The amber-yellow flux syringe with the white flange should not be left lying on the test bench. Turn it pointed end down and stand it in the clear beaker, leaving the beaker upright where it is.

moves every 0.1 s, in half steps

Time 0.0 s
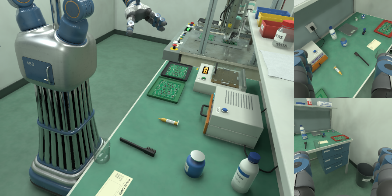C533 R337596464559507420419501441115t500428616i515570617m485570617e278522526 L505562469546550427412513454114t500572616i515429617m485429617e430481531

hold
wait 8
L502502499i500501500m500501500
L514518497499498503500t500495500i500506500m500506500
L528536495496496506500t500488500i500512500m500512500
L545560489495494510500t500488500i500512500m500512500
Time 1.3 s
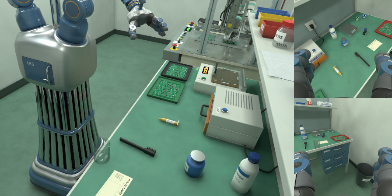C533 R337596464559507420419502441115t500428616i515570617m485570617e278522526 L509567468546550426413510452105t500565617i515437618m485437618e436481529

L557578487496494512500t500489499i500511499m500511499
L559588486498494511500t500490499i500511499m500511499
L557588487499492511500t500489500i500511500m500511500
L554586485500492513500t500488499i500512498m500512498
L552586486502492512500t500488497i500512496m500512496
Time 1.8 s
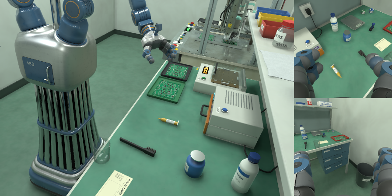C533 R337596464559507420419502441115t500428616i515570617m485570617e278522526 L525591464545554429416499446074t500550616i515453617m485453617e465493520

L553590488506494513500t500488495i500512494m500512494
L551590489509494514500t500487492i500513493m500513493
L549590489509492514500t500488494i500512495m500512495e567564485
L547590488512492515500t500497499i500501500m500501500
L547592490517492518500t500498499i500502499m500502499
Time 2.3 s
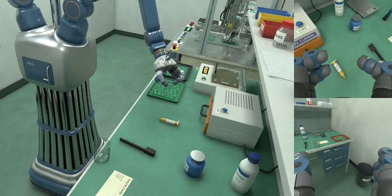C533 R337596464559507420419501441115t500428616i515570617m485570617e278522526 L539617460540567437420493441047t500536609i515466611m485466611e485511514

L545592489521494518500t500500499i500503499m500503499
L538588489524494519500t500498498i500503498m500503498
L533582491526494521500t500497499i500504499m500504499
L526568495525494517500i500501500m500501500
L525548500521494512500t500495498i500504499m500504499
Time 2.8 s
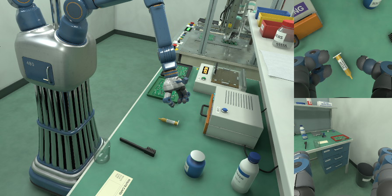C533 R337596463559507420419502441115t500428616i515570617m485570617e278522526 L547638457531584455424493435042t500534608i515469609m485469609e499532518

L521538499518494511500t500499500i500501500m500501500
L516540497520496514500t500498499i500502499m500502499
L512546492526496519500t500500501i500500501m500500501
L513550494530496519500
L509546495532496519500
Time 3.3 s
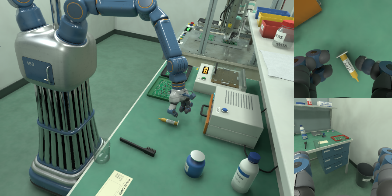C533 R337596463559507420419501441115t500428616i515570617m485570617e278522526 L553651456517596479428498430039t500532608i515470610m485470610e505553520

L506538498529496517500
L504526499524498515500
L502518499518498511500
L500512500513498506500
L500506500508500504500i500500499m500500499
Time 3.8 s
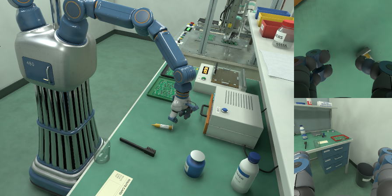C533 R337596463559507420419502441115t500428616i515570617m485570617e278522526 L553657456507600497430503429039t500532608i515470610m485470610e503567508

hold
hold
hold
hold
L490500491501494502500
L480500479501486504500
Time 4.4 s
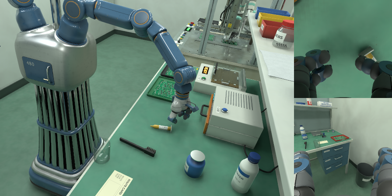C533 R337596464559507420419501441115t500428616i515570617m485570617e278522526 L552658454505600498432502427038t500532608i515470609m485470609e502568506

L471500472502480506500
L467502467500478506500
L468508469500480506500
L474514475501484504500
L483522482501488504500
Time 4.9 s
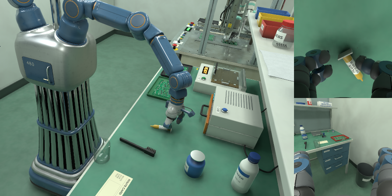C533 R337596464559507420419502441115t500428616i515570617m485570617e278522526 L544660446501600500446500416038t500532608i515470609m485470609e499570500

L490526489
L495526498500498500500
L498524501
L501518502
L500512500
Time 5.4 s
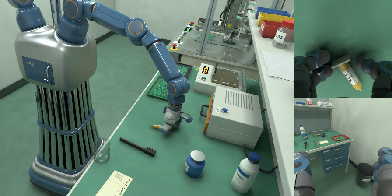C533 R337596464559507420419502441115t500428616i515570617m485570617e278522526 L543666446500600500447500415038t500532608i515470609m485470609e497576497

hold
L500502500
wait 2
Lt500495500i500505500m500505500
hold
Lt500495500
Lt500495500i500505500m500505500
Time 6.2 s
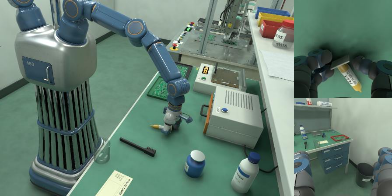C533 R337596463559507420419502441115t500428616i515570617m485570617e278522526 L543667445500600500447500415030t500527608i515474609m485474609e497577497

Lt500495500i500505500m500505500
Lt500495500m500505500
Lt500495500i500505500m500505500
Lt500495500i500505500m500505500
Lt500495500i500505500m500505500
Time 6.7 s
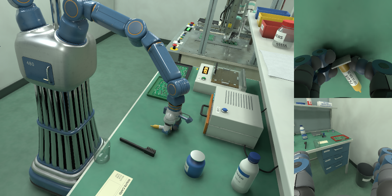C533 R337596463559507420419502441115t500428616i515570617m485570617e278522526 L543667446500600500447500415018t500521608i515480609m485480609e497577497

Lt500495500i500505500m500505500
Lt500495500i500505500m500505500
Lt500497500i500505500m500505500
Lt500501500i500506501m500500499
Li500506502
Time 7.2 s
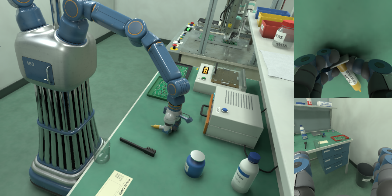C533 R337596464559507420419502441115t500428616i515570617m485570617e278522526 L543666446500600500447500415009t500517608i515486610m485484610e497577496

Li500507502m500499499
Li500506500
Lt500499499i500500499m500501499
Lt500497498i500500497m500503498
Lt500495497i500501497m500505498
